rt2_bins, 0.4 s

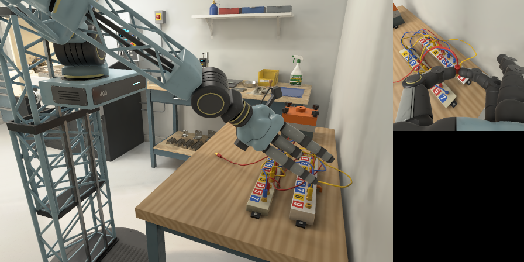R 774 -103 1068, 65 48 -59, 60 -80 2, 5, tips 0 -17 157, 30 94 176, 0 11 161, -30 95 176. Base. Camera 752 -766 1350, -31 88 -35, 94 33 0

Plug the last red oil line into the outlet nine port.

0 164 128 90 156 98 108 255 128 128 128 128 128 128 128 128 128 128 128 128 128 128 128
